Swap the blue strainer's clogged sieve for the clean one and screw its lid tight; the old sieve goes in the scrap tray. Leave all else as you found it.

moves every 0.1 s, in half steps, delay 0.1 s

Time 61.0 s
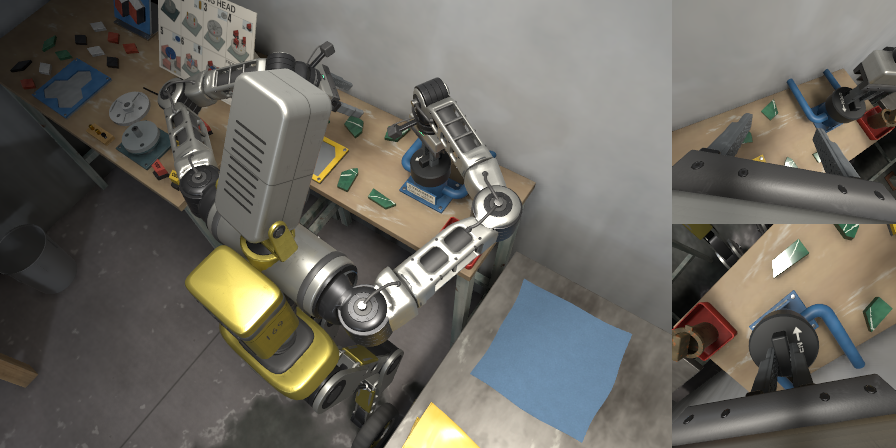C559 R521765444499600500454500589017e544718376 L478743478566573518526500403085e374725476

R499500501500546500500
R499500501500588500500
R499502501500606500500
R499502501500610500500
R499502501499610499500
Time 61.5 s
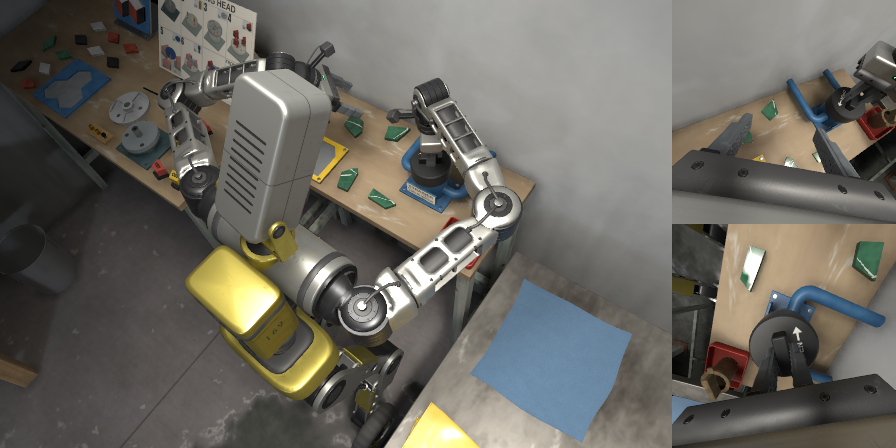C559 R521765444499600500517500599017e544718376 L478743477566573518526500403085e374725476

R499502501499610499500
R499502501500610500500e499488501
R499502501500610500500
R500502503500610500500
R500502503499610501500
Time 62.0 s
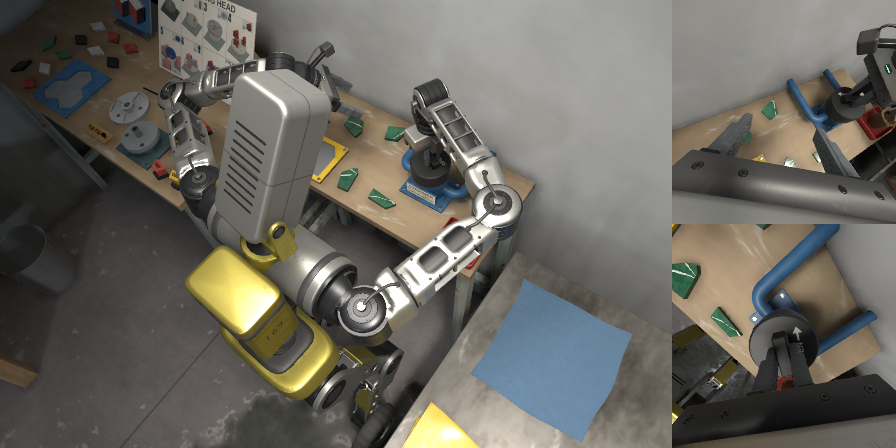C559 R521765444500600500593500536017e544716376 L478743477566573518526500403085e374725476

R500502503499610501500
R500502503499610501500
R500502503499612501500
R500502503499612501500
R500502503499610501500
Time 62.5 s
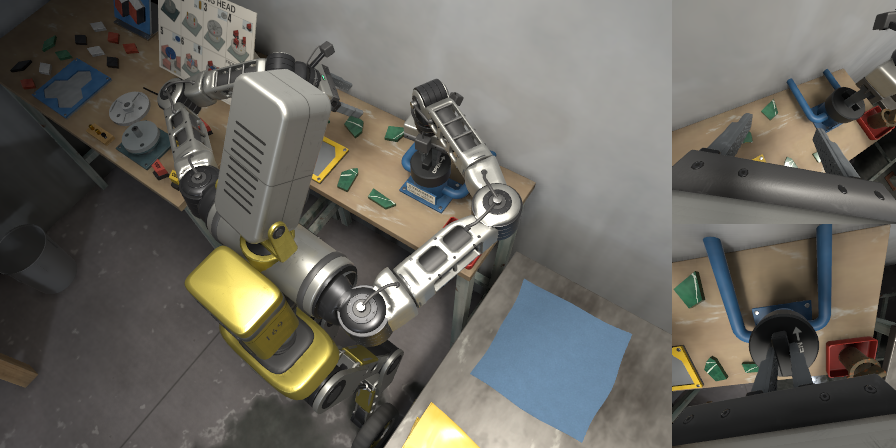C559 R520765444500600500578500437017e544715376 L478743477566573518526500403085e374725476

R501502501499610501500
R501502501499610501500
R501502501499608501500
R501500501499590501500
R501500501499570501500
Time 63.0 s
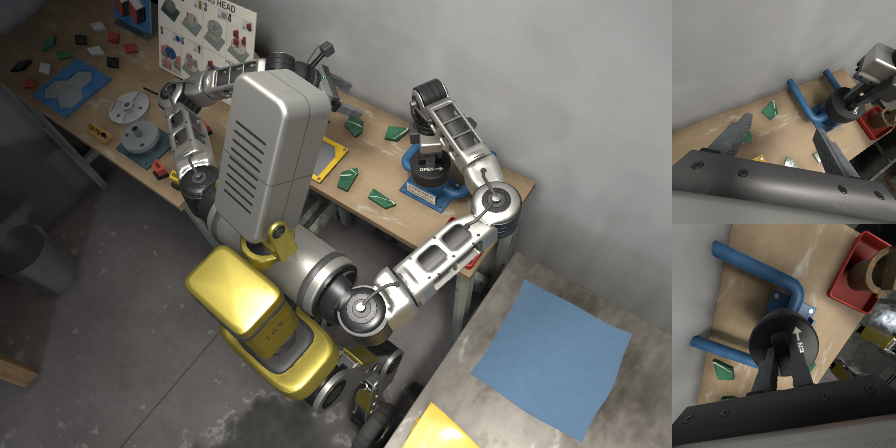C559 R520766444500600500488500401017e544714376 L478743477566573518526500403085e374725476

R501500501499562501500
R501500501500558500500
R501500501500538500500
hold
hold
